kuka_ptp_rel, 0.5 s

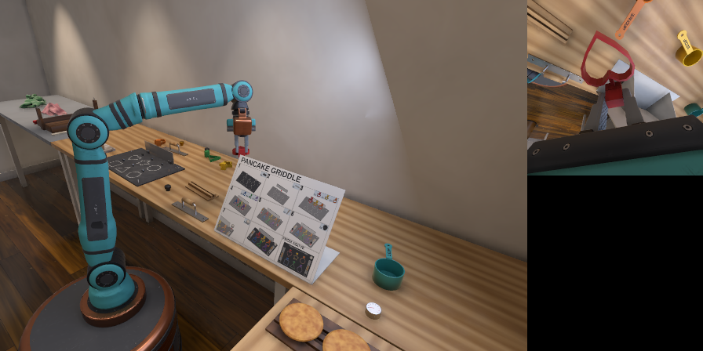R joints 30 0 85 -18 100 104, 522 -345 250, -23 -22 -95, 69 -72 0, 25. Base. Camera -375 -1085 695, 74 52 -43, 58 -81 3

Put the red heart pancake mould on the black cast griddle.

PTP_REL {A1 -12.71, A2 -5.93, A3 6.32, A4 -0.60, A5 -2.73, A6 -7.36}
GRIP(0.0)
